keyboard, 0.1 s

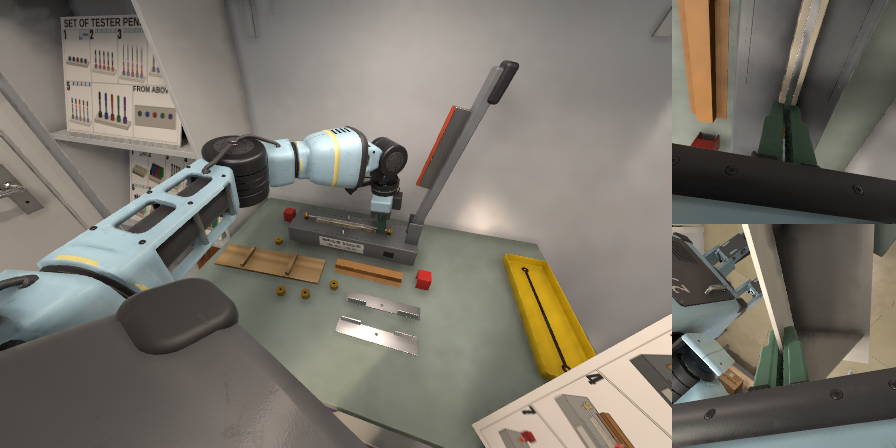R 398 204 -73, -47 87 -16, 82 50 28, 3. L 128 408 485, 7 100 -1, 29 -1 96, 5. Base. Head 37 39. Camera 485, 0 63 78, 100 0 0

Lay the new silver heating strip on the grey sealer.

R> x2 L> x5
